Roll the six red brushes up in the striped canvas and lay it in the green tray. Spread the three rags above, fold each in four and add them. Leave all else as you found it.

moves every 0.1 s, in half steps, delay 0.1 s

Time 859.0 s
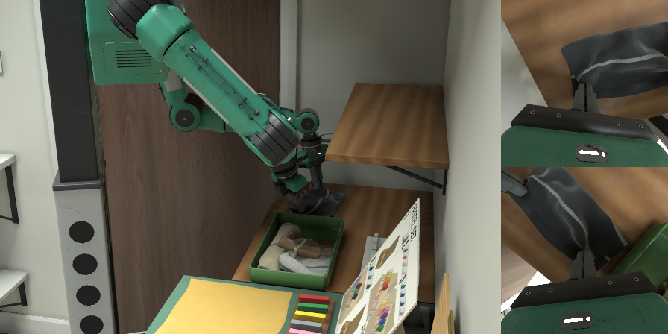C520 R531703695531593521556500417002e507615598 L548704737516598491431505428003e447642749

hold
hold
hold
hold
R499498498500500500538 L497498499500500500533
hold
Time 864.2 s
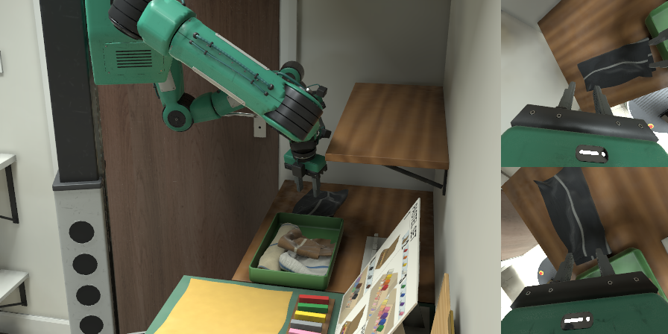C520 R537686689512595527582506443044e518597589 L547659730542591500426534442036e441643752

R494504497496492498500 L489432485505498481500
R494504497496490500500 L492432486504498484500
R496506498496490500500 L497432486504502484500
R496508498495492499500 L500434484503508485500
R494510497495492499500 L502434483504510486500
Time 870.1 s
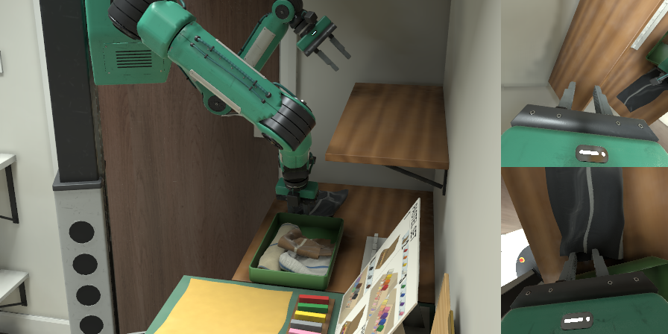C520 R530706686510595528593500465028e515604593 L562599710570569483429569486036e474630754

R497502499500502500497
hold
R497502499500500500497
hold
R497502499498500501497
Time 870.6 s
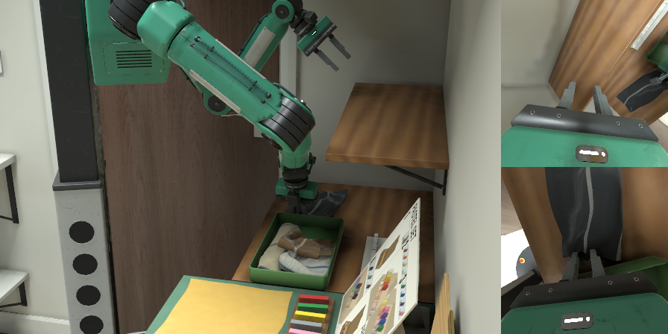C520 R530706686511595528593500464023e514604593 L562599710570569483429569486036e474630754

hold
R497502499500500500497
Re506496506
R499502498500500500497
hold
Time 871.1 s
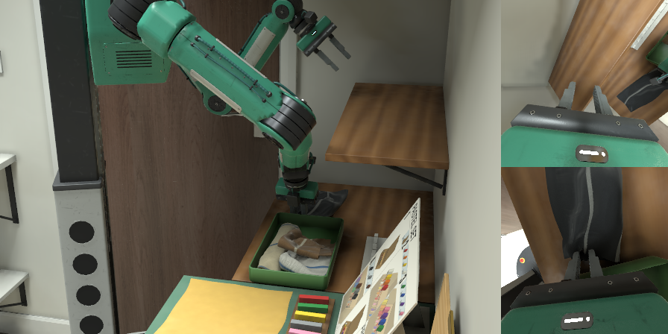C520 R530706686510595528593500464015e515603593 L562599710570569483429569486036e474630754

R499502498500500500497
hold
R497502499500500500497
hold
R497502499497500499497
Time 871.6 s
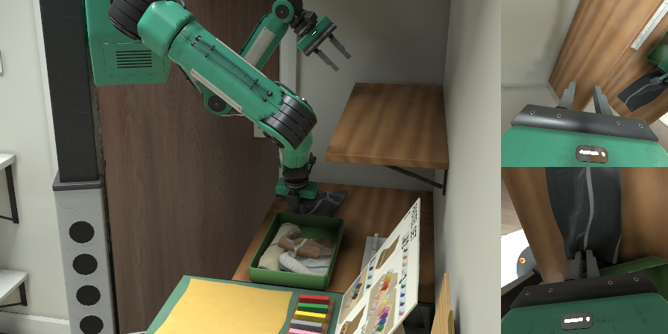C520 R530706686510595528593501464009e515603593 L562599709570569483429569486036e474630754

hold
R499502498500500500497
hold
hold
R499502498500500500507
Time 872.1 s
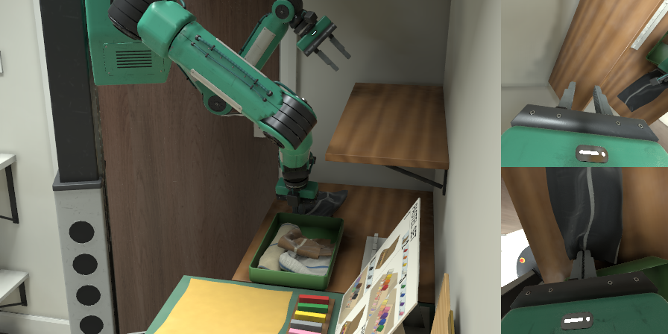C520 R530706686510595528593500464002e515603593 L562599710570569483429569486036e474630754

hold
hold
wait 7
R498498501497500499504
R499492503
R501482506497500499500
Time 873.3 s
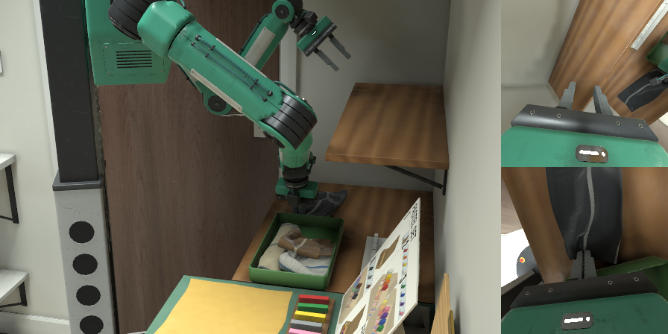C520 R530705687510596527593500464002e516603593 L562599710570569483429569486036e474630754

R502474508497500499500
R501472511497500499500
R501474513496500498500
R503476514
R505478518496498498500
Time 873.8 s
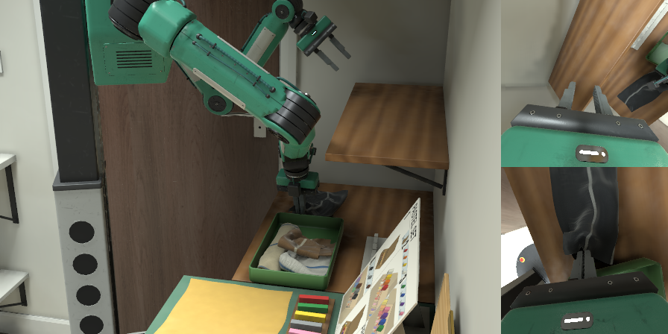C520 R532699689512596525593498464002e518601595 L562599710570569483429569486036e474630754

R505478520496498498500
R503480521496498498500
R504480519496500498500
R505480518496500498500
R504482516498498497500
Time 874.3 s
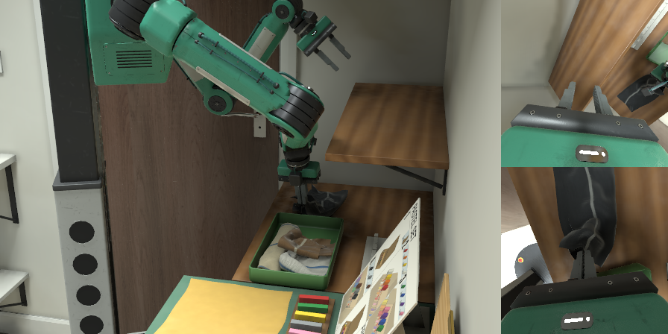C520 R533694694513597521594495465002e520599600 L562599710570569483429569486036e474630754

R501488511498498497500
R500494504
hold
hold
hold
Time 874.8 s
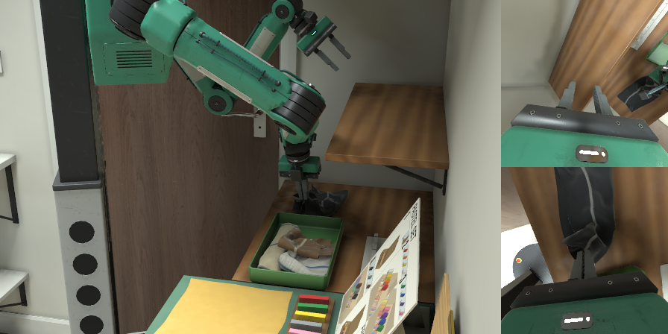C520 R534693696515597521594493466002e521598601 L562599710570569483429569486036e474630754

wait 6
R501496506499498498500
R505492513498494497500
R511490519499490494500
R514488524499488494500
R518486527498488492500
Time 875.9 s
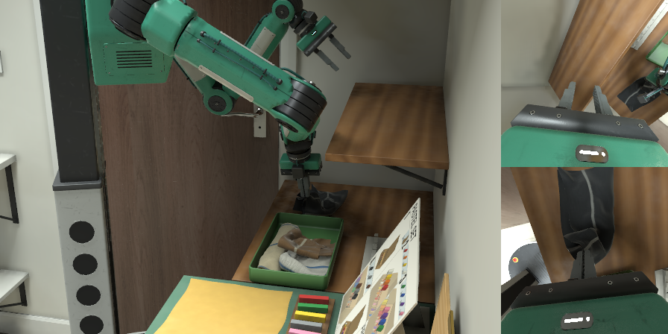C520 R536691700517596521595490472002e522597605 L562599710570569483429569486036e474630754

R516486528498488492500e513484534
R515488526498488492500e512486532
R518488527497486490500
R516490528497486490500
R516490528498486492500
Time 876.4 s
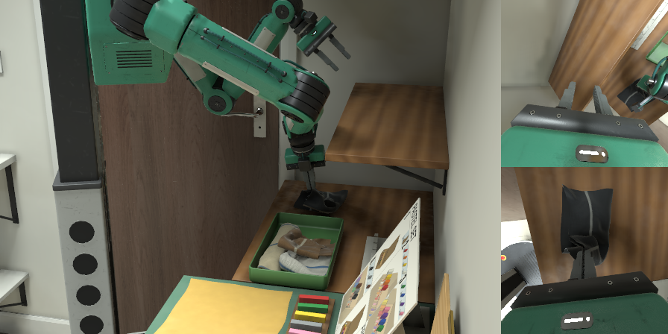C520 R541688707521595521597482484002e525594613 L562599710570569483429569486036e474630754

R516492528498486492500
R517494530500486491500
R517496530501486490500
R517498530501486490500
R517500530501486490500
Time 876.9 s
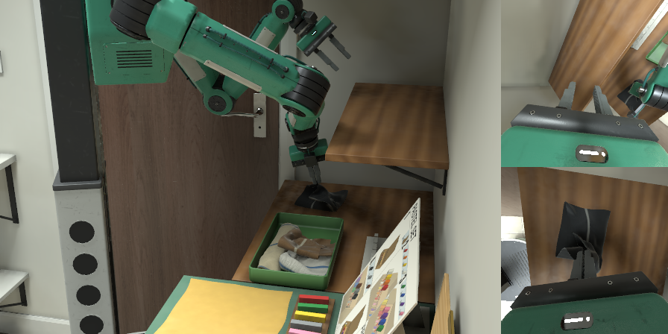C520 R546688715526594523597474497002e525593620 L562599710570569483429569486036e474630754

R517502530501488490500
R515502531501486490500
R514504529501486490500
R514504529501486490500
R514506529501486490500
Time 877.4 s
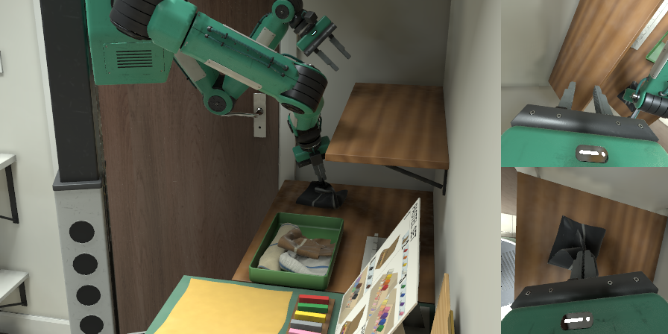C520 R551689723531591528594466508002e524594627 L562599710570569483429569486036e474630754

R514506529501486490500e497498534
R512508530500488493500
R511508528501490495500
R507512528502490496500
R507514528503490494500
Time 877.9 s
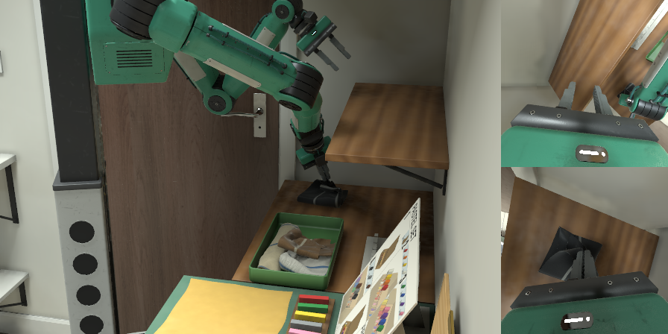C520 R554692731533589532590460518002e523594635 L562599710570569483429569486036e474630754

R506514527503492494500
R505510520502494496500
R503508514501494497500
hold
hold
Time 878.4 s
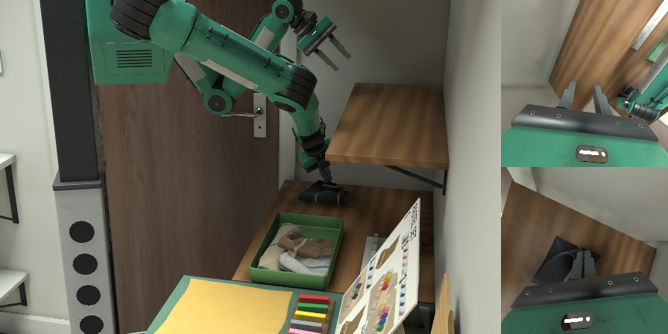C520 R556695736534587535588457523002e520597640 L562599710570569483429569486036e474630754

R499496498
hold
hold
R497498499
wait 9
R496498500503504501500
R494500501505508504500
R491502505507514508500
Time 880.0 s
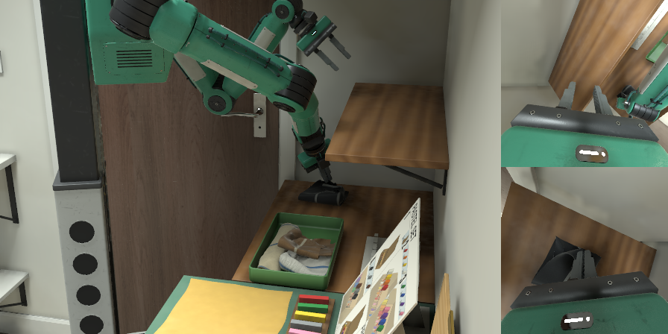C520 R556695737534587536588458520002e520597640 L562599710570569483429569486036e474630754

R489502509508518509500
R487502510509520511500
R488500507509520511500
R490502506509520511500
R488504507509520511500
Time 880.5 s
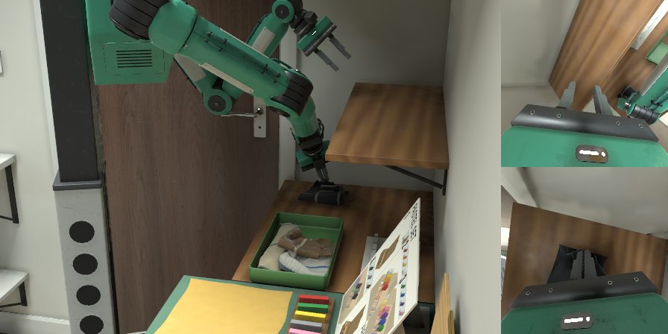C520 R553696739531588536594466502002e517601640 L562599710570569483429569486036e474630754

R490506506507518512500
R491504505507518512500
R490506503508518514500
R489506504510518513500e494508506
R490506503510518513500
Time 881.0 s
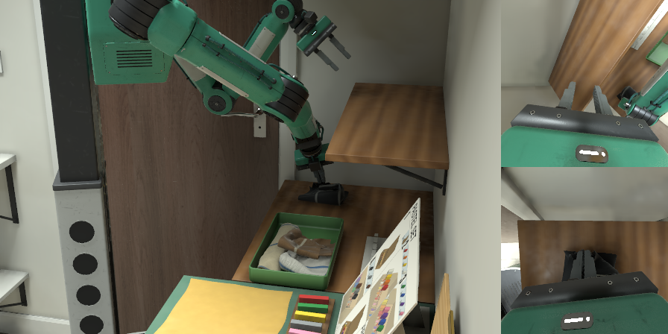C520 R551698740527589537596477484002e515604641 L562599710570569483429569486036e474630754

R491506505507518512500
R492504502506514510500
R492502502505512509500
hold
hold
